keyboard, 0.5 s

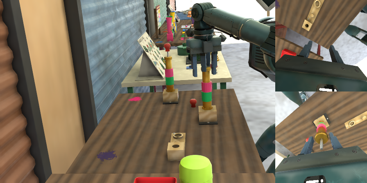R 273 366 1488, 0 100 1, -46 1 -89, 53. L 208 304 1167, -1 100 0, 99 1 17, 58. Base. Camera 1339, -3 29 96, 100 10 0

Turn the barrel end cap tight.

R> q38 x21
